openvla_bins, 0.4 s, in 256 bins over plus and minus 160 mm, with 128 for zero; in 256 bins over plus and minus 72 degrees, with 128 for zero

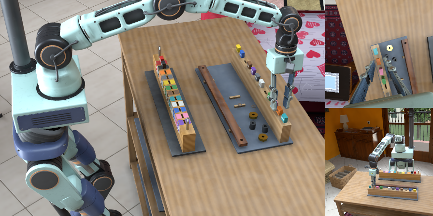R 374 -18 1662, 3 84 54, -97 15 -18, 30. Base. Camera 1169, -1 -77 -63

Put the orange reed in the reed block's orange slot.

128 137 135 128 128 128 56 128 128 128
